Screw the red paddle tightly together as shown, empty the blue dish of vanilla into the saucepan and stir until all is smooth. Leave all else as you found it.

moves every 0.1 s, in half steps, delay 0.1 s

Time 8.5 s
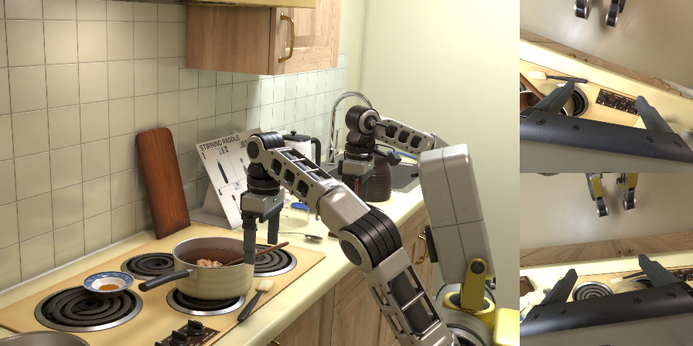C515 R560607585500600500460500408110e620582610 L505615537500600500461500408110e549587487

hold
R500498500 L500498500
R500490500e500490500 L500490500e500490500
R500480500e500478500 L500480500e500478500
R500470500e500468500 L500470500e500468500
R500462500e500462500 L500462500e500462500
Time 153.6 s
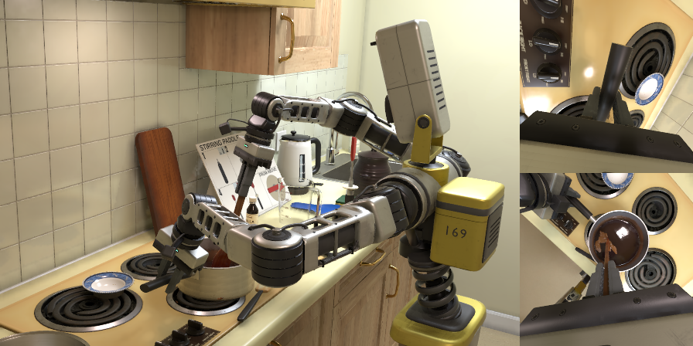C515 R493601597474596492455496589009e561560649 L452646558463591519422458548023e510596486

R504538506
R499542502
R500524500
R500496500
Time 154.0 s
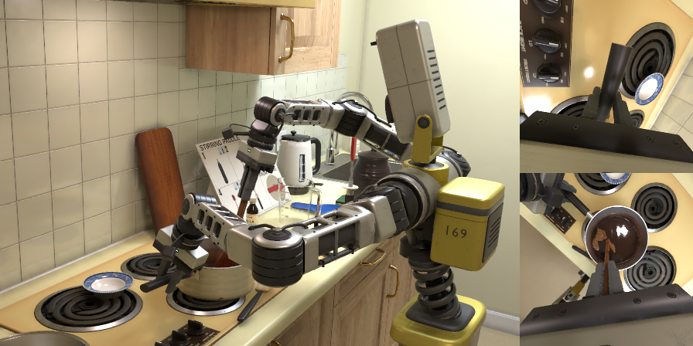C515 R494605598474596492455495589009e561562651 L452646558463591519422458547023e510596487

R499470502
R503466508501500498500
R512478513503500499500
R510510513
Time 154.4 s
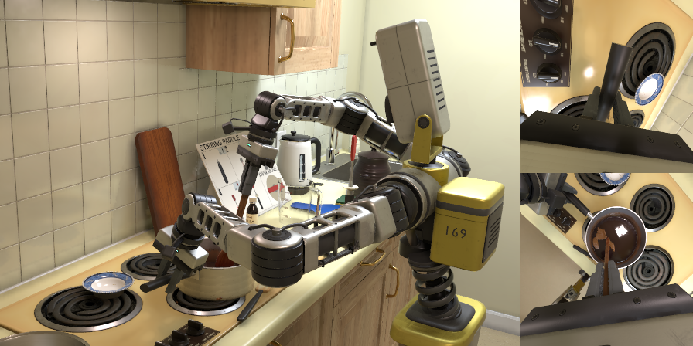C515 R495601599475597493455495589009e562559651 L452646558463591519422458548023e510596486

R504538506
R499542502
R500526500
R500494500
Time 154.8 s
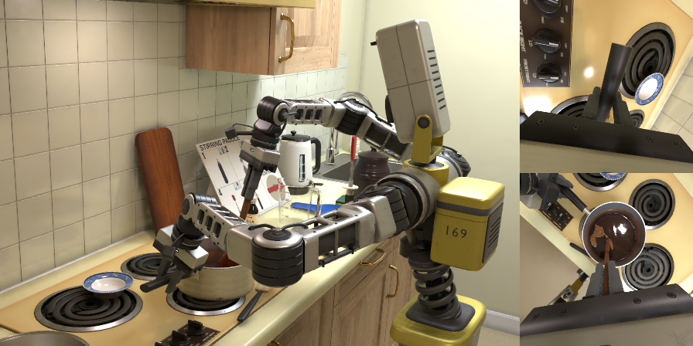C515 R496605600474596493455494589009e562561654 L452646558463591519422458547023e510596487

R499468502
R503464508
R511478515501500498500
R508512512
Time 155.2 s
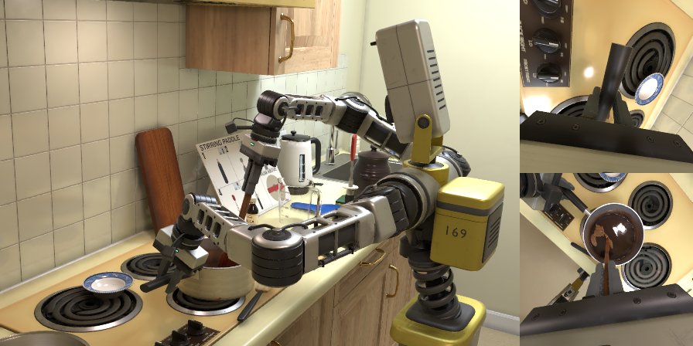C515 R497600601475597493455495589009e563559654 L452646558463591519422458548023e510596486

R502538505
R499542502
R499524502
R500494500
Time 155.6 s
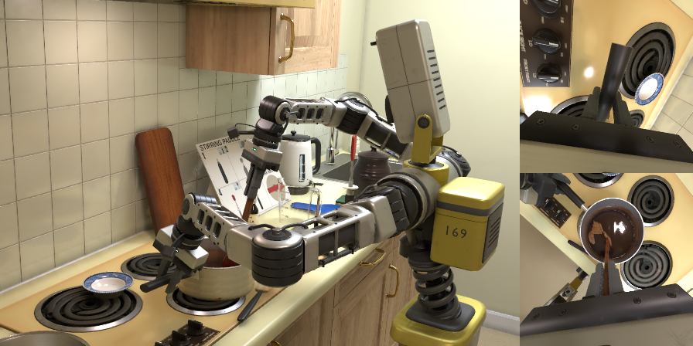C515 R498605603475597494455495589009e563561656 L452646558463591519422458547023e510596487

R499468502
R506464507
R513478511503500499500
R509512510
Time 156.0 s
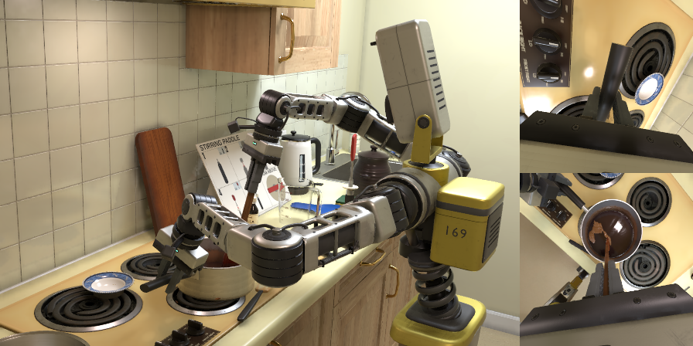C515 R499600603476597494455495589009e564559656 L452646558463591519422458548023e510596486

R502538505
R499542502
R500524500
R500492500
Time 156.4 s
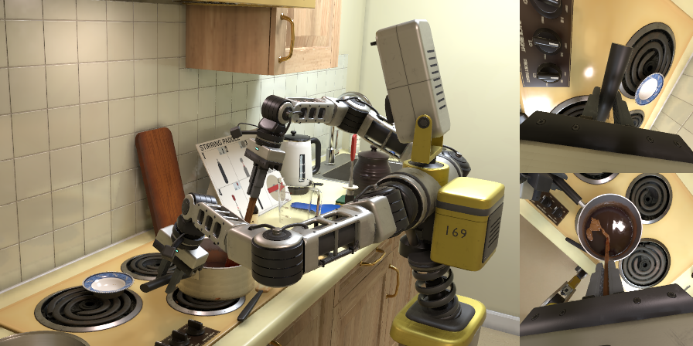C515 R499606605476597495455494589009e564561658 L452646558463591519422458548023e510596487

R495466496498500499500
R482464474496500500500
R472478450495500502500
R468492449496500505500
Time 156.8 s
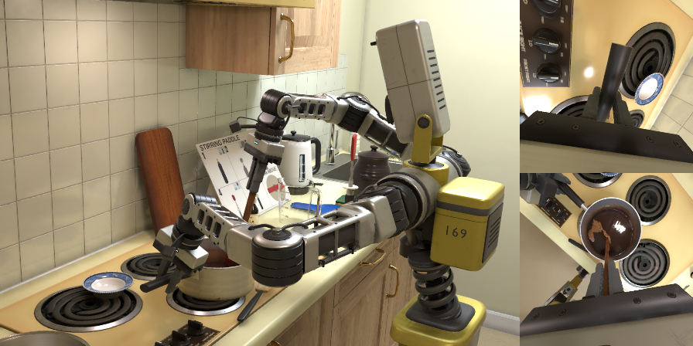C515 R497600601476597493455496589009e562559651 L452646558463591519422458547023e510596486

R473498459496500505500
R481500471
R488502480497500501500
R492500488
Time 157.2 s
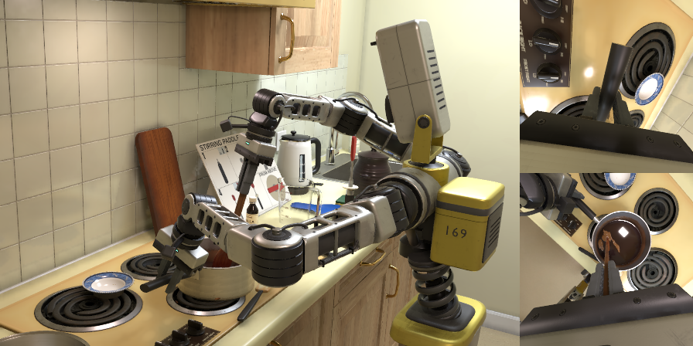C515 R492600592474596491455497589009e560560644 L452646558463591519422458547023e510596487

R494500493
hold
R498500499499500502500
hold
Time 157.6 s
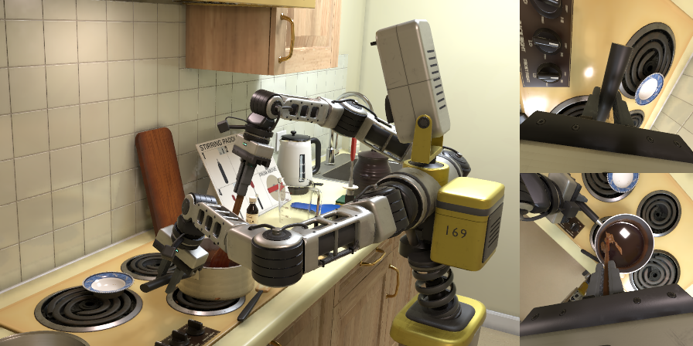C515 R491600591474596490455497589009e559560643 L452646558463591519422458547023e510596487

hold
hold
hold
hold
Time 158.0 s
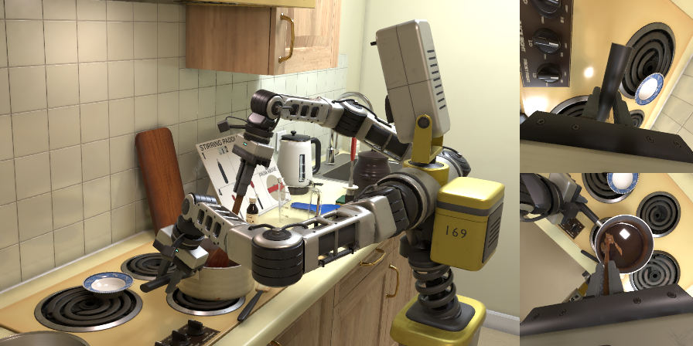C515 R491600591473596490455497589009e559560643 L452646558463591519422458547023e510596487

hold
hold
hold
hold
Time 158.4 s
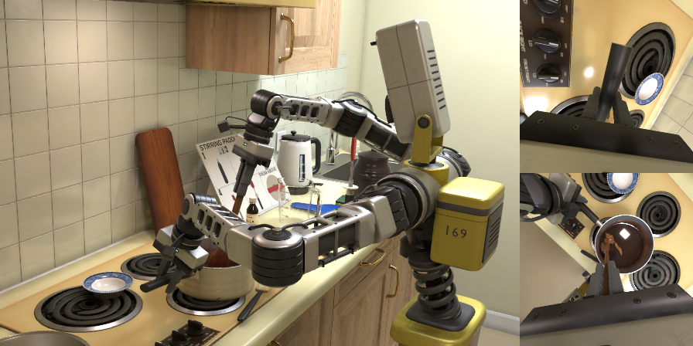C515 R491600591473596490455497589009e559560643 L452646558463591519422458547023e510596487

R500500500
hold
hold
hold
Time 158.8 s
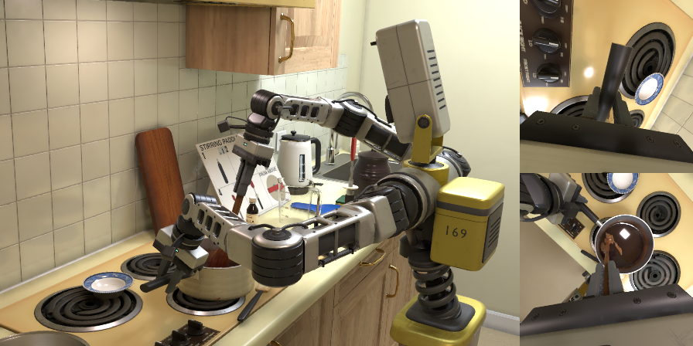C515 R491600591473596490456497590009e559560643 L452646558463591519422458547023e510596487

hold
hold
hold
hold
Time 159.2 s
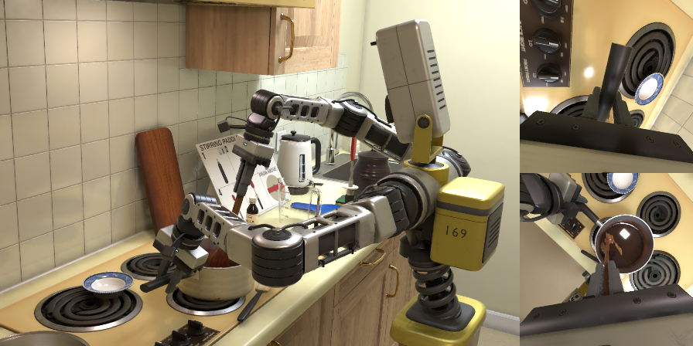C515 R491600591473596490455497589009e559560643 L452646558463591519422458547023e510596487

hold
hold
hold
hold
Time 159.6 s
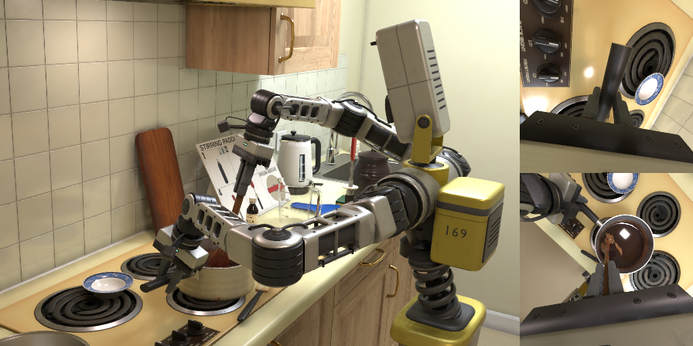C515 R491600591473596490455497589009e559560643 L452646558463591519422458547023e510596487

hold
hold
hold
R531512529500500494500
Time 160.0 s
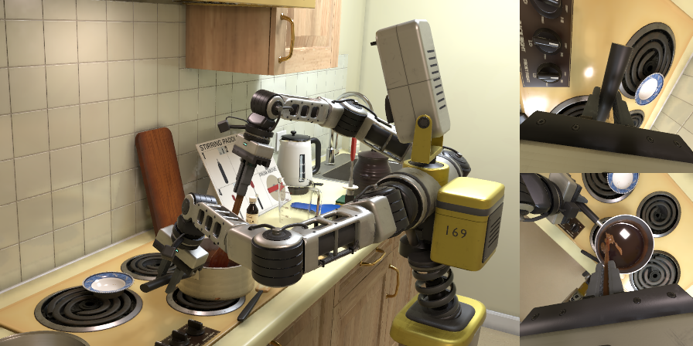C515 R491600591473596490455497589009e559560643 L452646558463591519422458547023e510596487

R557524559502500488500
R548530581508500490500
R519532585515500495500
R479524576514500501500
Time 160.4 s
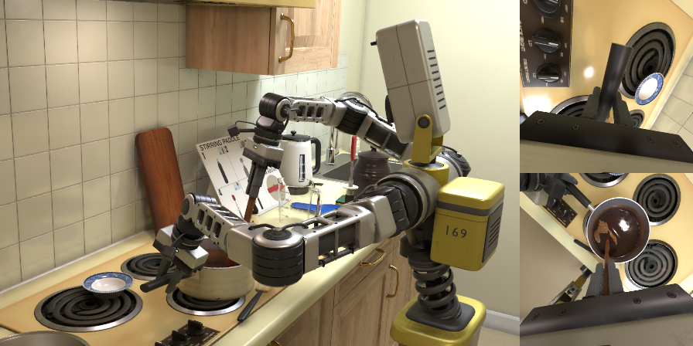C515 R500605604479598494455496589009e563561657 L452646558463591520422458547023e510596487

R447518563514500508500
R423516532510500513500
R417510493500500515500
R434508455493498512500
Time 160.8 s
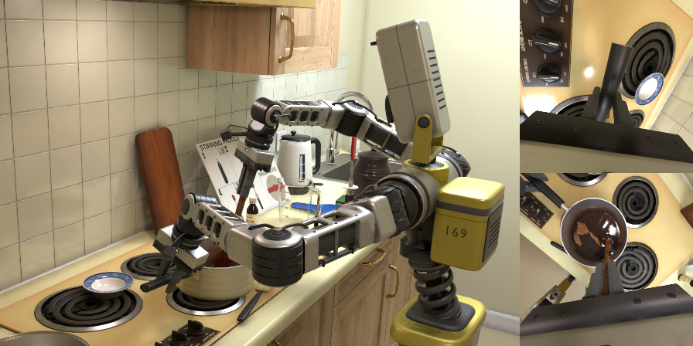C515 R488608613473596500455487589009e560564653 L452646558463591519422458547023e510596487

R457508429488498508500
R496504417485500500500
R534502423483500493500
R565498450487498489500e509486516
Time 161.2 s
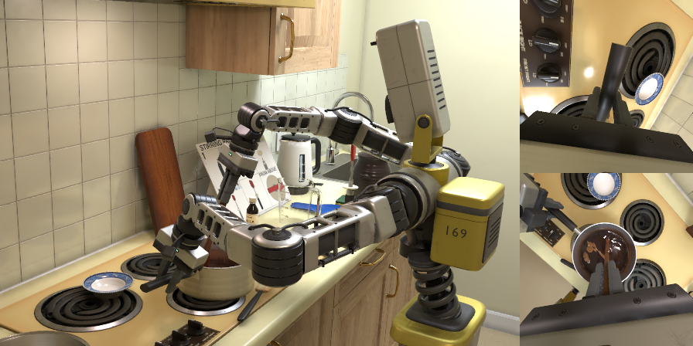C515 R483608599469595493456492589009e558566646 L452646558463591519422458547023e510596487

R581496484494500483500
R578496520501500481500
R565496547505498483500
R531498568508498486500
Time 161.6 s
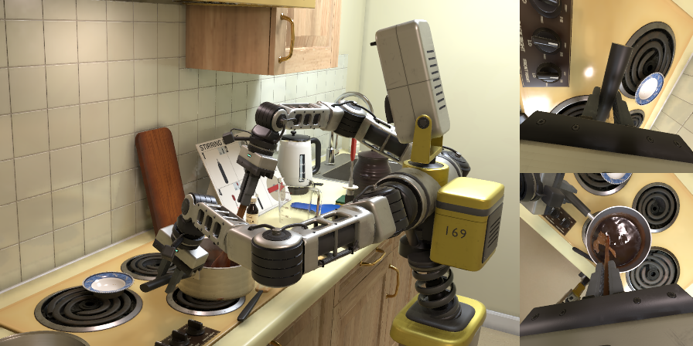C515 R497607599474596494456494590009e563561655 L452646559463591520423458548023e510596487

R494500575512498492500
R454504562512500502500
R428506536508500512500
R419506498500498515500
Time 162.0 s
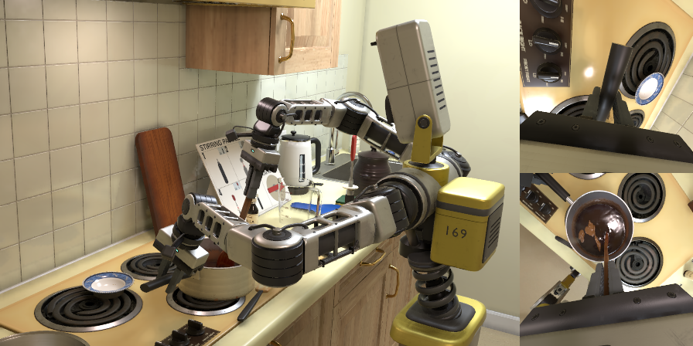C515 R493608613476597500455489589009e562563656 L452646558463591519423458548023e510596486

R427506463494498515500
R455504433489500511500
R488500420486500503500
R526496427486500497500
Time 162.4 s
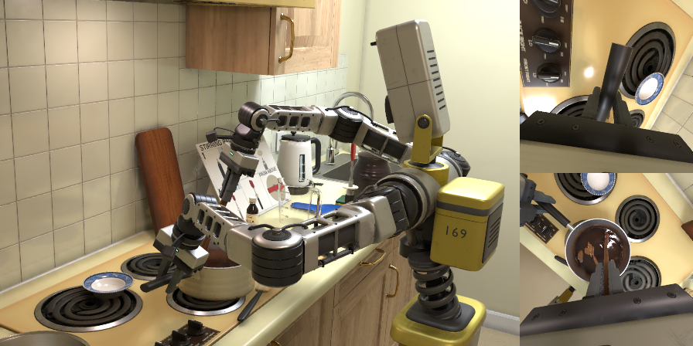C515 R481609604469595495456490589009e557566646 L452646558463591519423458548023e510596487

R558496445488500491500
R576494480494500487500
R580494516501500486500
R564496551508500484500
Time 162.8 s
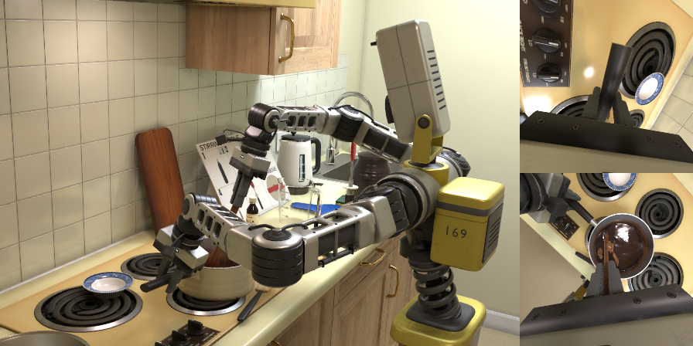C515 R494607595473596489456498590009e561563653 L452646558463591519423458548023e510596487

R536500574516500487500
R494504581517500494500
R459506572518500503500
R429508545513500511500
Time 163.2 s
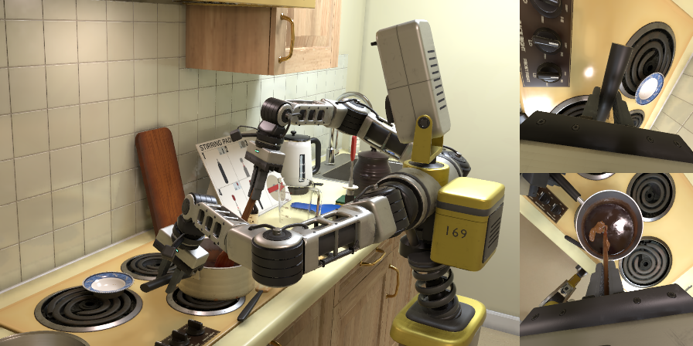C515 R498607610478598497455493589009e563562659 L452646558463591520423458548023e510596486

R416506506502500516500
R424506468495500513500
R445504438489498511500
R482502420487498506500
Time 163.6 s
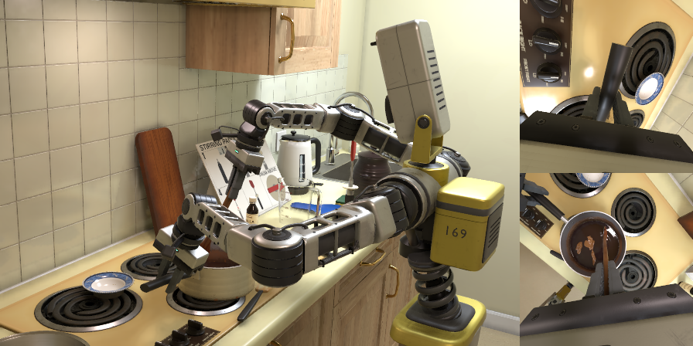C515 R483609609470596498456489589009e558566648 L452646558463591519423458548023e510596487

R516498420485500500500
R547496439487500495500
R571494467491498490500
R577494511498500489500
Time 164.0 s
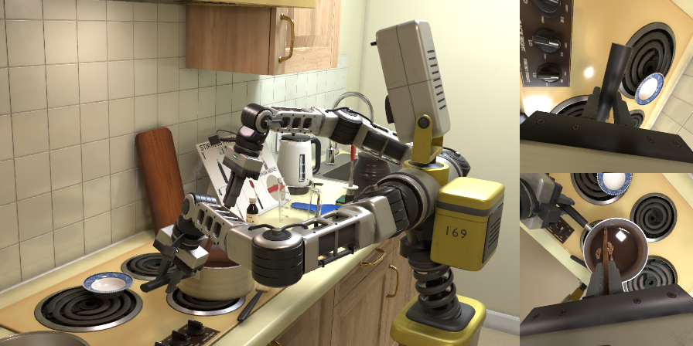C515 R489608595473596490455497589009e558565648 L452646558463591519422458547023e510596487

R566494545507500488500
R537496570513500490500
R506500584517500494500
R466506575518502503500
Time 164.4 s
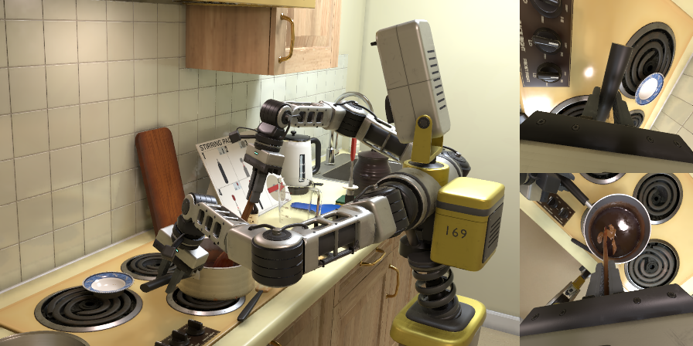C515 R500607605478597493455496589009e563563659 L452646558463591520422458547023e510596487

R436508554515502510500
R418512517508500514500
R417512483500500515500
R438510446493500512500
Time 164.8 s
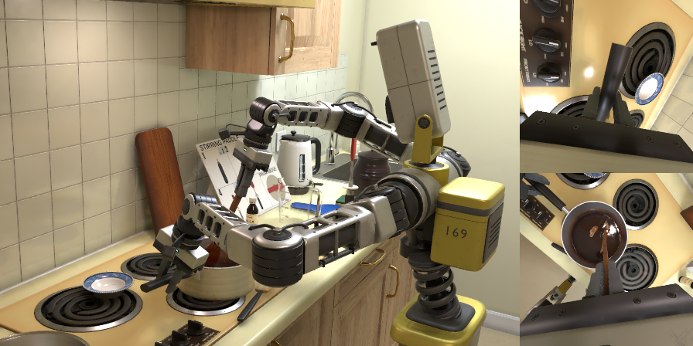C515 R487608612473596499455488589009e560565652 L452646558463591519422458547023e510596486

R469508421486498508500
R510504420486498499500
R541496432486500497500
R568494464490500492500
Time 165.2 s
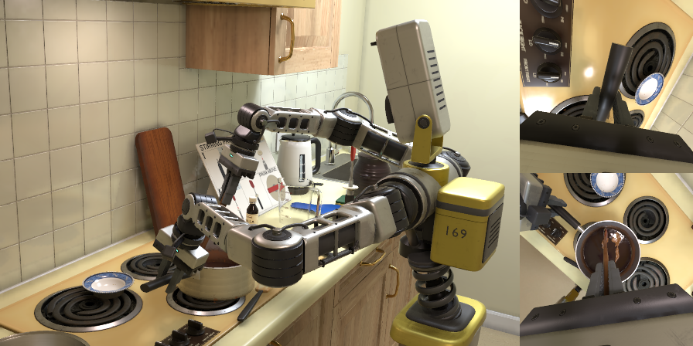C515 R484609597471595492455494589009e557566646 L452646558463591519422458547023e510596487

R578494503497500486500e521478545
R568494540506500485500
R545496567513500490500
R507498580514500497500
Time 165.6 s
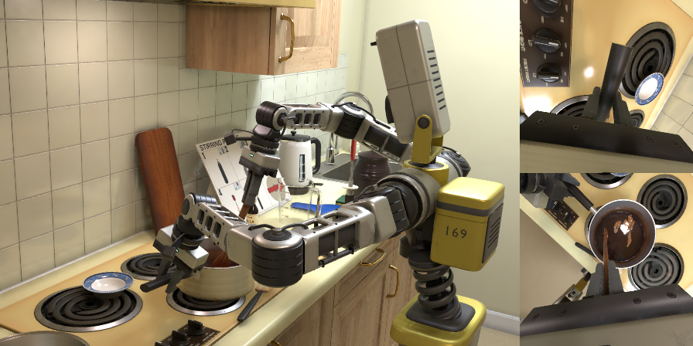C515 R499607600479597492455497589009e562562656 L452646558463591520422458547023e510596487

R472500577516500504500
R440504554511500511500
R421506525507500516500
R418510485500500515500
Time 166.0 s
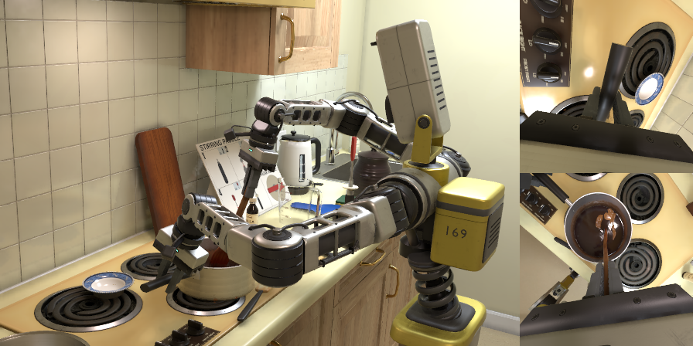C515 R492607613476597499455490589009e562564656 L452646558463591519422458547023e510596487

R431510452494500515500
R463508425489500511500
R497510415483498504500
R537506422483498495500
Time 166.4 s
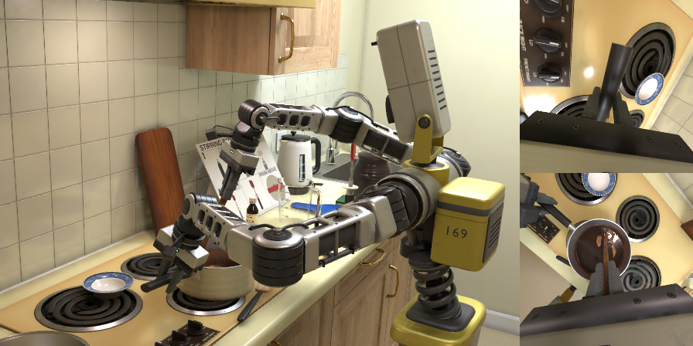C515 R482608602469595495456490589009e557566645 L452646558463591520422458547023e510596487

R563498443485500488500
R546496471
R516498491
hold
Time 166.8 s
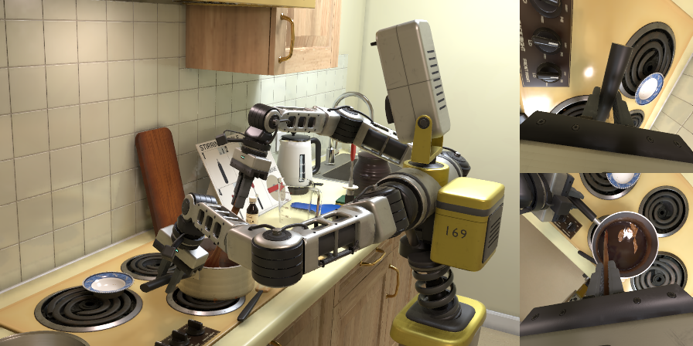C515 R491608592474596488455499589009e558566647 L452646558463591520422458547023e510596486

R500500500
hold
hold
hold
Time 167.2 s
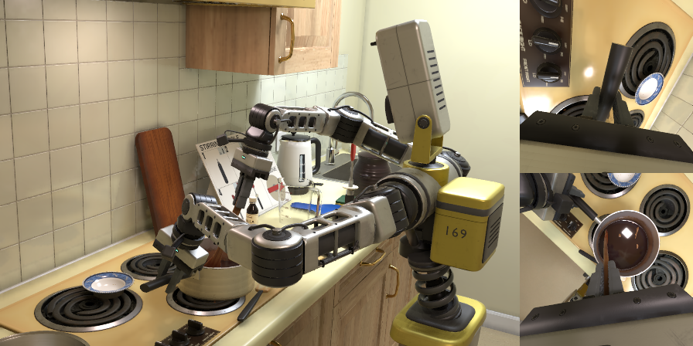C515 R491608592474596488455500589009e558565647 L452646558463591520422458547023e510596486

hold
hold
hold
hold
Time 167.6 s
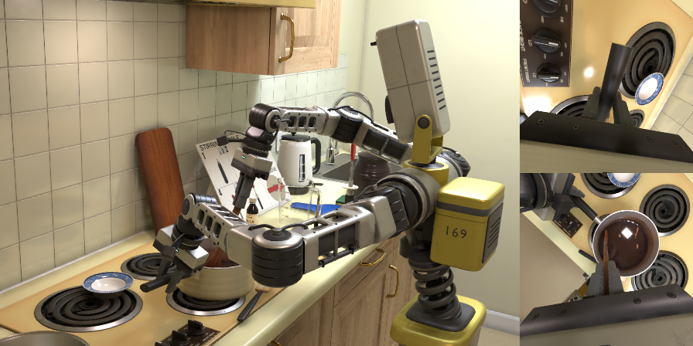C515 R491608592474596488455500589009e558565647 L452646558463591520422458547023e510596486

hold
hold
hold
hold
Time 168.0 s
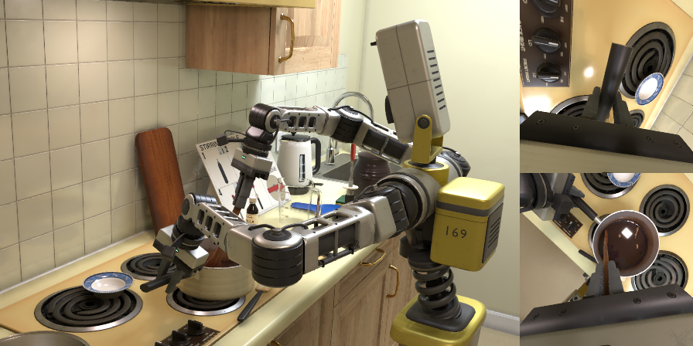C515 R491608592474596488455500589009e558565647 L452646558463591520422458547023e510596486

hold
hold
hold
hold
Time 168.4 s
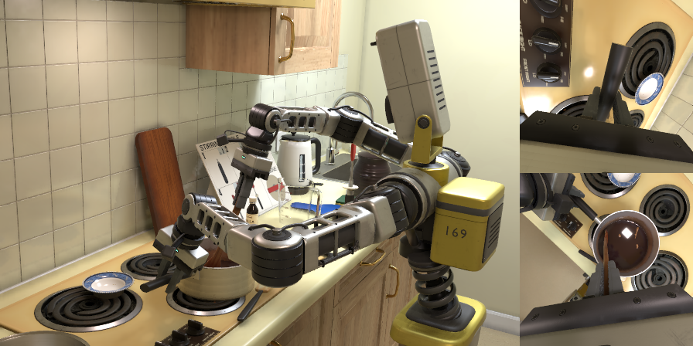C515 R491608592474596488455500589009e558565647 L452646558463591520422458547023e510596486

hold
hold
hold
hold
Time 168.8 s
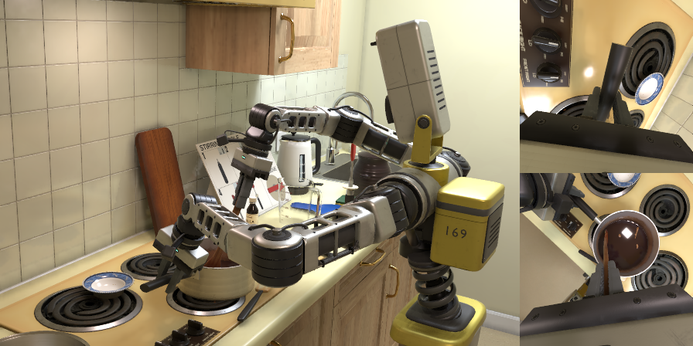C515 R491608592474596488455500589009e558565647 L452646558463591520422458547023e510596486

hold
hold
hold
hold
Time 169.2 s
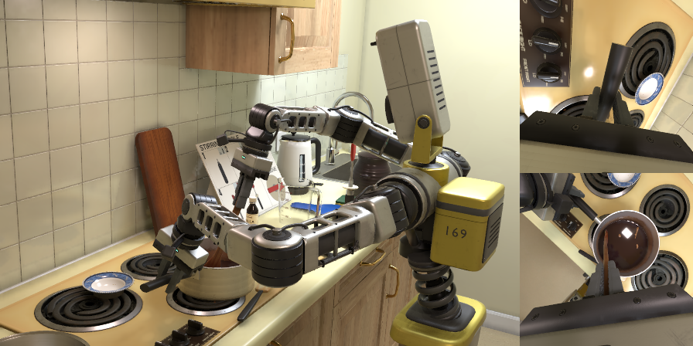C515 R491608592474596488455500589009e558565647 L452646558463591520422458547023e510596486

R500502500
R500506500
R500508500
R499508502
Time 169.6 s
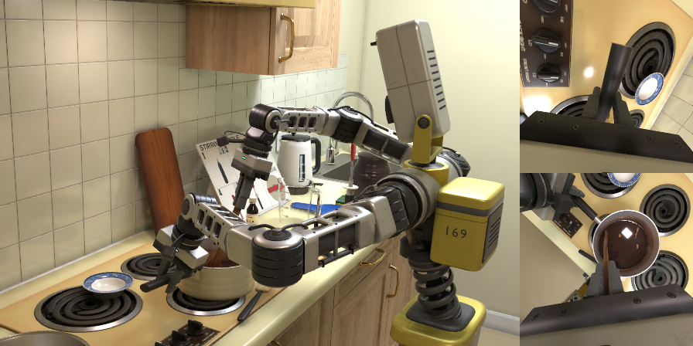C515 R491609592474596488455500589009e558566648 L452646558463591520422458547023e510596486

R499508502
R500508500
R500508500
R500508500
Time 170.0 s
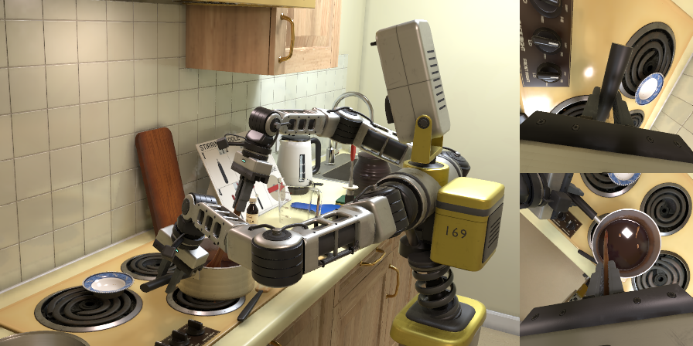C515 R491610592474596488455500589009e558566648 L452646558463591520422458547023e510596487

R500500500 L500500500500500500500
hold
hold
R500500500
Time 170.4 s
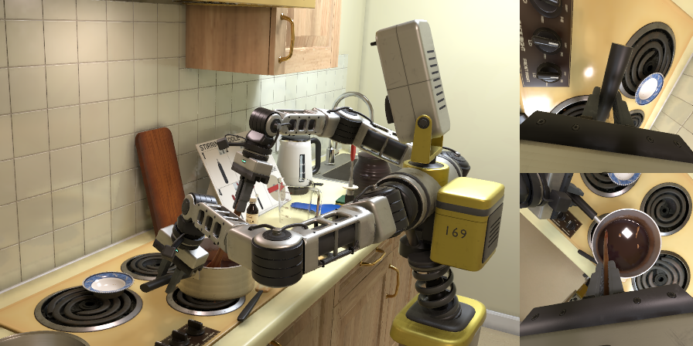C515 R491610592474596488455500589009e558566648 L452646558463591520423458548023e510596486

hold
hold
R540494539498486495500
R576488579497472490500
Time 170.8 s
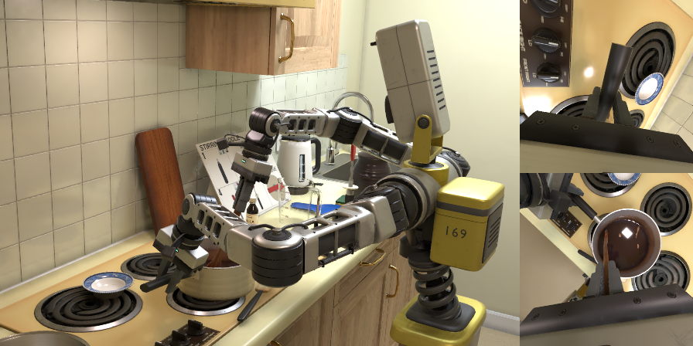C515 R492610593475596487454500589009e559566652 L452646558463591520423458548023e510596487

R568486602501468487500
R535490597507468488500
R488492586515468489500
R452492574520470493500
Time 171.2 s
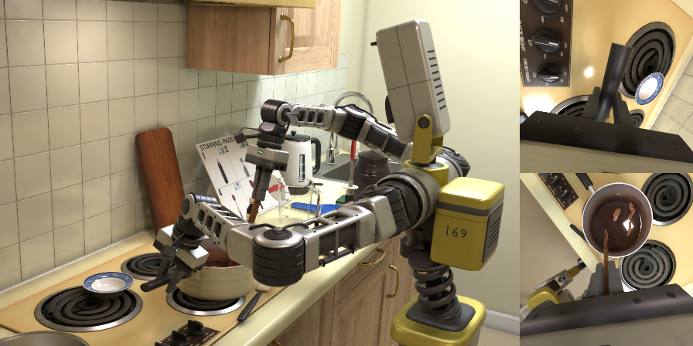C515 R503608613486598485435502576009e565567666 L452646558463591520423458548023e510596486

R424496541522474498500
R409498507523474507500
R414502467519474516500
R429510436517474524500
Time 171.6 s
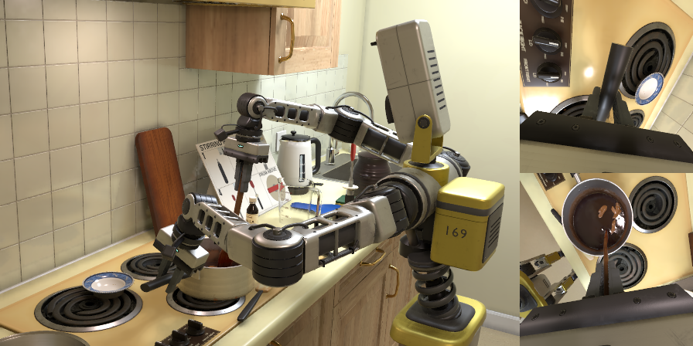C515 R488606619490599496420494560009e557567646 L452645558463591519422458547023e510596487

R458516415509474525500
R491518408500470522500
R531518422493466512500
R563514443489466502500
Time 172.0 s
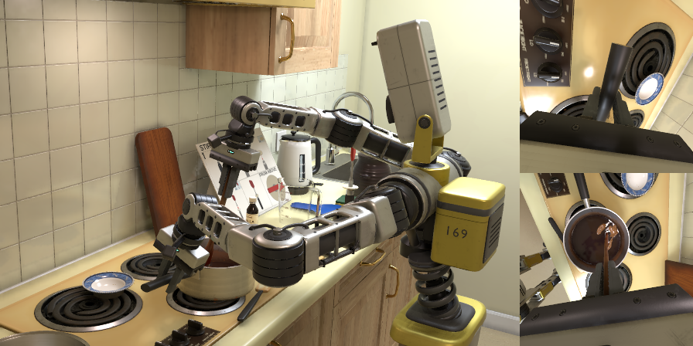C515 R483607603475597500412478542009e557566643 L452646558463591520422458547023e510596486

R580510476491466490500
R583506509498466482500
R562500546509470482500
R535496565517472489500
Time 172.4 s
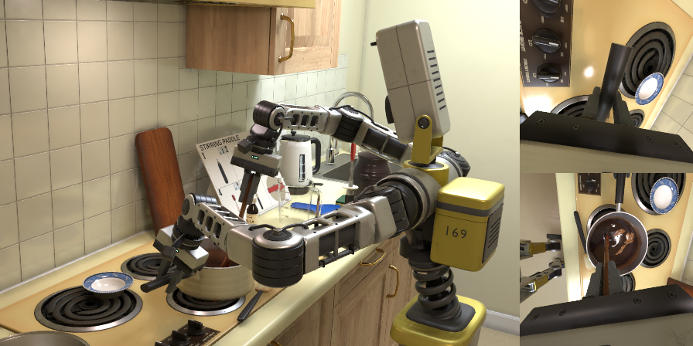C515 R498608601480598493404482520009e561566656 L452646558463591520423458548023e510596486

R499498568521472495500
R469502563524474505500
R444506540521474512500
R428506513515474517500
